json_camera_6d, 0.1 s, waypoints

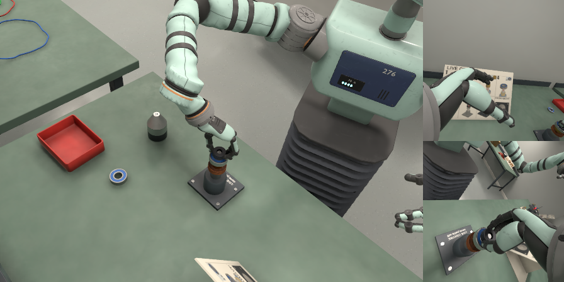R 19 25 842, -9 66 75, 95 29 -14, 24, tips 14 20 104, 21 57 106, 5 57 105. L 314 91 564, -79 2 62, 50 -57 65, 81, tips 13 10 103, 18 -89 104, 3 -89 105. Base. Camera 806, 8 -65 -75
{"right": {"position": [0.019, 0.025, 0.842], "rotation": [0.311, -0.697, 0.646, 0.946, 0.290, -0.143], "gripper": 0.024, "thumb": [0.014, 0.020, 0.104], "index": [0.021, 0.057, 0.106], "middle": [0.005, 0.057, 0.105]}, "left": {"position": [0.314, 0.091, 0.564], "rotation": [-0.369, -0.821, -0.437, 0.497, -0.571, 0.654], "gripper": 0.081, "thumb": [0.013, 0.010, 0.103], "index": [0.018, -0.089, 0.104], "middle": [0.003, -0.089, 0.105]}, "base": [0.000, 0.000, 0.000]}

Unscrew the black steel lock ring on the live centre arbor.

{"right": {"position": [0.019, 0.025, 0.843], "rotation": [0.138, -0.741, 0.657, 0.987, 0.157, -0.029], "gripper": 0.010, "thumb": [0.014, 0.039, 0.099], "index": [0.019, 0.046, 0.103], "middle": [0.005, 0.048, 0.102]}, "left": {"position": [0.314, 0.090, 0.564], "rotation": [-0.368, -0.821, -0.436, 0.497, -0.570, 0.654], "gripper": 0.081, "thumb": [0.013, 0.010, 0.103], "index": [0.018, -0.089, 0.104], "middle": [0.003, -0.089, 0.105]}, "base": [0.000, 0.000, 0.000]}
